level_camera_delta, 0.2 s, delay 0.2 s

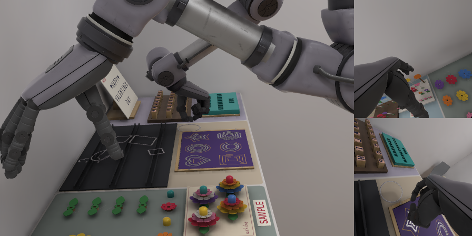R 20 465 1440, 3 100 -4, 83 0 56, 0, tips 16 37 107, 22 56 109, 5 43 73, -11 40 64, -27 37 58. L -148 217 575, 0 100 0, 99 0 12, 96, tips 15 12 123, 26 -105 124, 5 -106 125, -16 -106 122, -40 -102 103. Base. Camera 500, -2 30 95, 100 7 0

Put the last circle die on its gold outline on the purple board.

R463515536504499503500t500499501i500501501m500500502r500500502l500500502 L500500500
